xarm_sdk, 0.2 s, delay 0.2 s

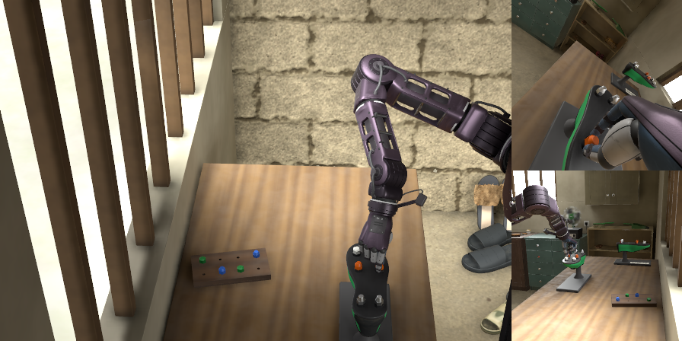R 442 -120 168, -1 1 -100, 81 58 -1, 3, tips 13 28 104, 13 51 106, 6 37 53, -8 34 48, -18 34 43. Base. Camera 1427 904 1451, -44 -68 -59, -83 56 -3
arm.set_servo_cartesian([442.2, -119.7, 167.7, -179.7, -0.7, 125.6])
arm.set_gripper_position(33)
arm.move_thumb(12.5, 28.2, 104.3)
arm.move_index(12.9, 50.7, 105.5)
arm.move_middle(5.8, 37.2, 53.2)
arm.move_ring(-8.1, 34.5, 47.8)
arm.move_little(-17.9, 34.2, 43.3)
base.move(0.0, 0.0, 0.0)

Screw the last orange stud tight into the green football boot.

arm.set_servo_cartesian([441.9, -118.8, 168.1, -179.8, -0.3, 73.9])
arm.set_gripper_position(0)
arm.move_thumb(17.6, 49.4, 95.4)
arm.move_index(17.7, 28.0, 95.3)
arm.move_middle(5.7, 37.2, 53.0)
arm.move_ring(-8.1, 34.6, 47.6)
arm.move_little(-17.7, 34.2, 43.3)
base.move(0.0, 0.1, 0.0)
